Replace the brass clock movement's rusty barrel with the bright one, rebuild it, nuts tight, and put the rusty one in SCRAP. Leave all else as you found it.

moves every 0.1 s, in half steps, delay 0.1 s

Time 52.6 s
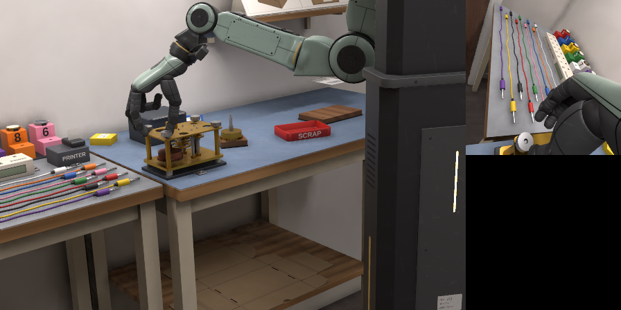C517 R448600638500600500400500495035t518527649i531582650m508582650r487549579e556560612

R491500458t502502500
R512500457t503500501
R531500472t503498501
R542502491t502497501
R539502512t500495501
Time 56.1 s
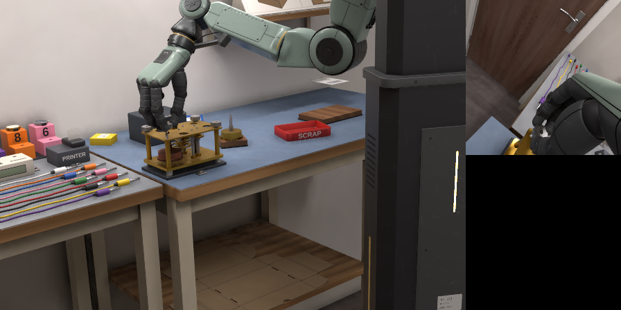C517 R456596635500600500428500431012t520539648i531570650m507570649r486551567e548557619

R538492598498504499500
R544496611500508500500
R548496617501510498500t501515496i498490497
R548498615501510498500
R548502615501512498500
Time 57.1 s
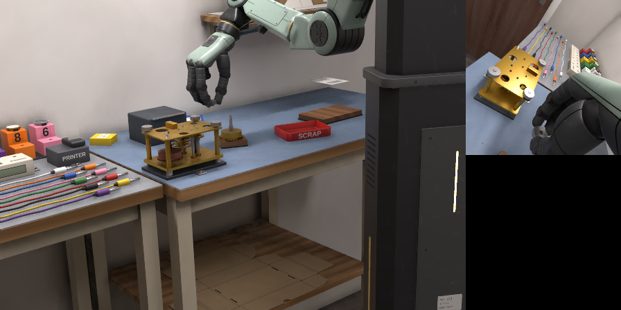C517 R480597694500600499414499449012t520538648i531570650m507569649r486552567e551551643

R544564599503540499500
R541564591503540499500
R537560582503538499500
R529552564503530499500
R521540546503522499500
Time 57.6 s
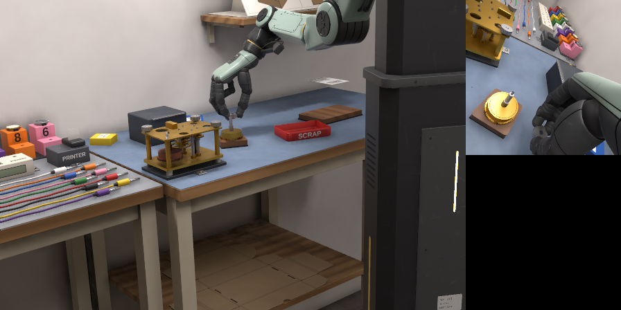C517 R492614720500600499402500482012t519538648i531570650m507569649r486552567e556547653

R512532525503512499500
R503526511502506501500
R501524503
R500522500
R500514500
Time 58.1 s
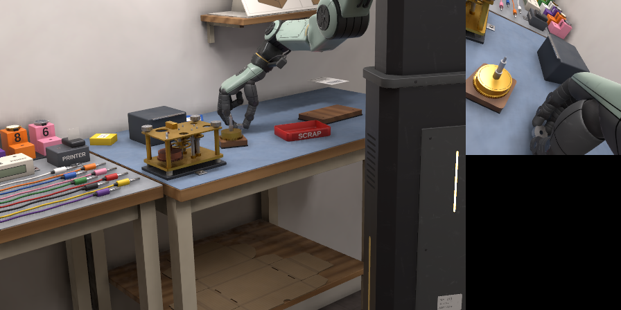C517 R496623727500600499400500493012t519538648i531570650m507569649r486552567e556544657

hold
hold
Rt500513496i498492497m500495498
Rt500505499i499497499m500498499
Rt500499500i500501500m500500499
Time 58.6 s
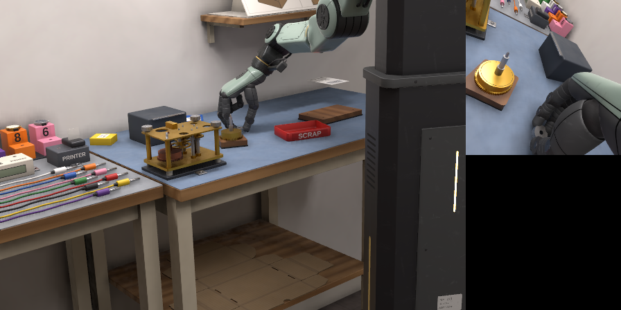C517 R496624727500600500400500493013t519538648i531570650m507570649r486552567e556544657

Rm500501500
Rt500499500i500501500
Ri500501500m500501500
Rt500497500i500503500m500503500
Rt500493500i500509500m500509500r500499503
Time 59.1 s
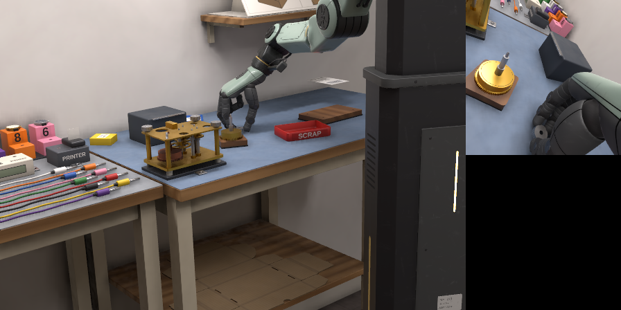C517 R496624727500600500400500493016t519536648i531572650m507572649r486552567e556544657

Rt501488500i500515500m500514500r500498507
R500498500t501484500i500518499m501513500r500497508
R498484499t501485500i499516499r500498507
R496468498t500502500i500499500m501498500r500499506
R489464487500506500500t500512500i500495501m500497500r500500503
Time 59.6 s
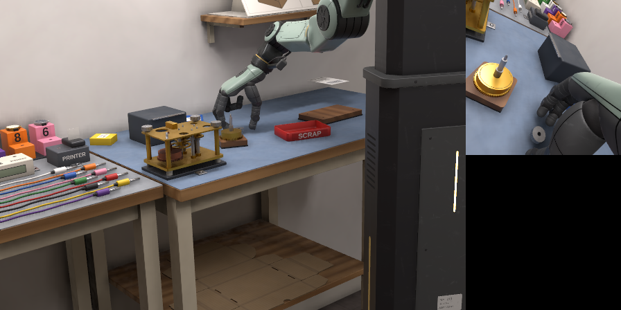C517 R495622727500600500400500493052t520518648i530593649m508587650r487548577e556545657

R478466474500514500500t499504501i500501501m500500501r500500502
R464466457500522500500t499502500i500502500m500498500
R451464444500530500500t500502500i500497500m500498500
R442462434500536500500
R437458427500540500500i500495500
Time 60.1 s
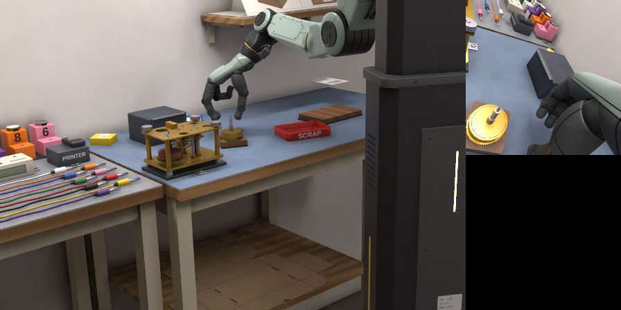C517 R486612716500600500401500513038t520528649i531588650m508583650r487548580e557552643

R436456422500540500500t500503500i500499500m500498500
R435458419500538500500t501512498i500495499m500494498r500501497
R434458416500538500500t499500500i500498500m500501500r500501500
R434458409499538502500r500500501
R434460404499536502500t499494501m500503501
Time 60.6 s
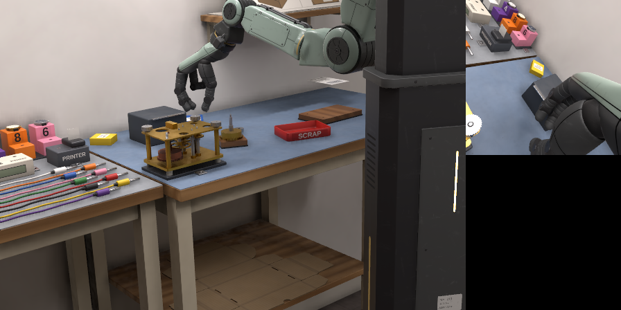C517 R468600694501600501413500549029t520534648i531583650m508581649r487549579e557558625

R437464402500536500500
R439470403500538500500
R446480411499542502500
R453490419497546501500
R460502428497552501500
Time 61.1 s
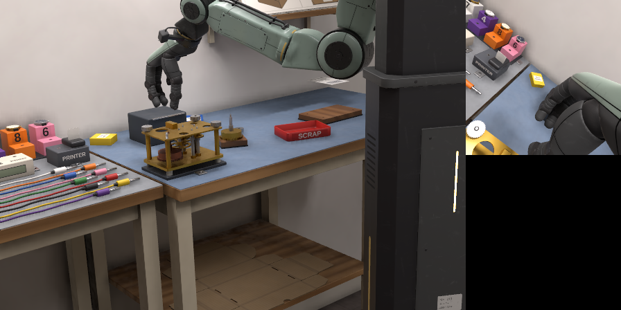C517 R452592668500600501437499578033t519530649i531583650m508582650r487548580e552558615

R465508435500554500500
R473514442500552500500
R476516448500550500500t500501500
R483520464498536499500i500499500m500499500
R490524481498518499500
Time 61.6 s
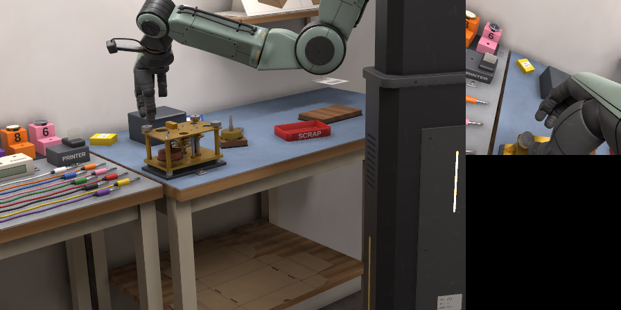C517 R444595651500600501481499598033t519530649i531583650m508582650r487548580e539555609

R498528495498508499500i500499500
R501526498
R501518498t500504500i500496500m500496500
Rt500505500i500495500m500495500
Ri500495500m500495500
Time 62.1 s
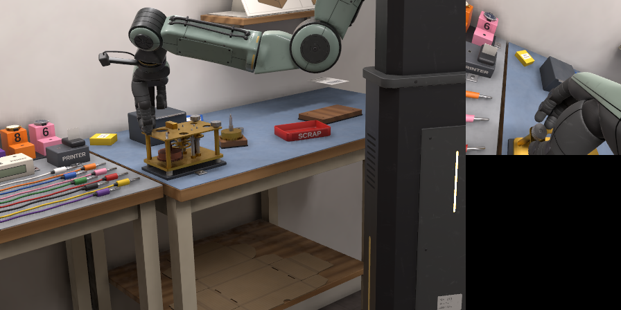C517 R443601649500600500487500599028t519532649i531580650m508579650r487548580e536553609

R499502502t500505500i500495500m500495500
Rt500504500i500495500m500495500
Rt500505500i500500499m500495500
Rt500506500i500501500m500501500
Rt500506500
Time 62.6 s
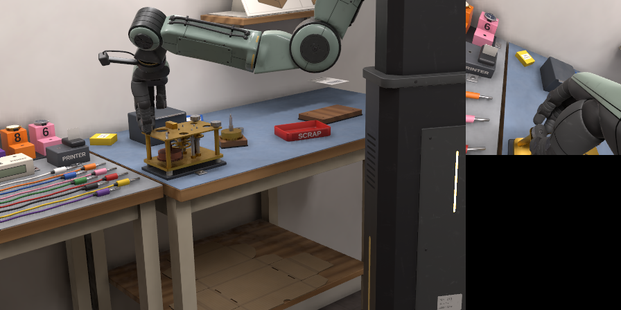C517 R443601650500600500486500599018t519537649i531575650m508573650r487548580e536553609

Rt500503499m500498499
Rt501511496i499495498m500492497r500500498
Rt502520493i498490497m499487495r500500496
Rt503525491i498488496m499486494
Rr500500496
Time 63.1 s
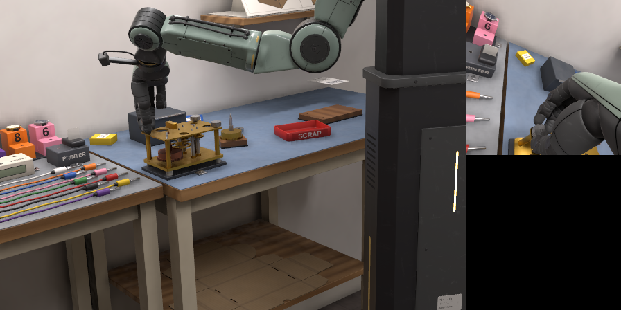C517 R443601649500600500486500599014t519541648i530574649m508572649r487548577e536553609

Rr500500497
Rr500500497
Rr500501497
hold
R502502501502478501500t502524491r500501497
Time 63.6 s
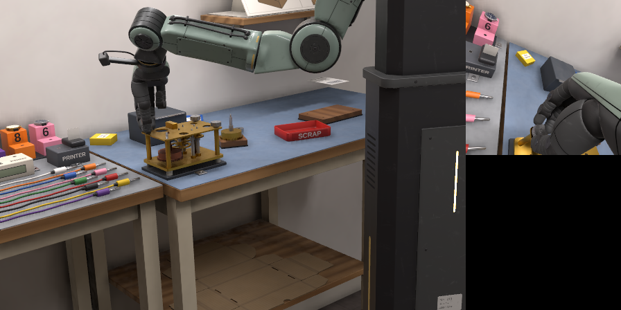C517 R443601649500600500486500599013t519541648i530574649m508572649r487549572e536553609

R502502501502446501500
R501502503500430500500r500501497
R501502503500428500500
R499502502501430503500
R499502502501434503500t498523491r500501499
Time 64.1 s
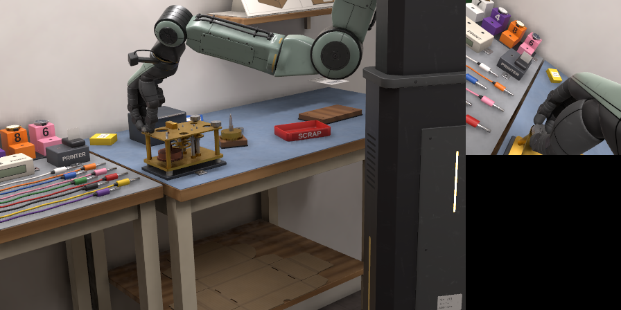C517 R443601650501600500438500579012t522541648i530574649m508571649r487550568e546557610

R499500502500438500500
R497500501500440500500
R497500501499440502500
R500500500499442502500
R500500500499442502500
